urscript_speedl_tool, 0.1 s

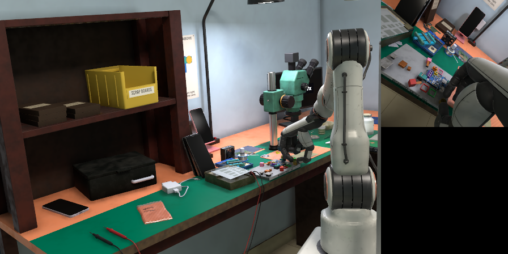R 350 543 1642, -2 100 2, -68 -3 74, 3, tips 24 49 154, 25 85 157, 9 62 105, -14 57 94, -30 55 85. Camera 560, -2 22 97, 100 8 0

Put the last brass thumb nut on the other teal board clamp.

speedl(in_tool([0.000, 0.000, 0.000, 0.00, 0.00, 0.00]), a=5)
rq_move(254)
set_thumb([-0.001, 0.020, 0.010])
set_index([0.002, -0.029, 0.004])
set_middle([0.000, 0.000, 0.000])
set_ring([0.000, 0.000, 0.000])
set_little([0.000, 0.000, 0.000])
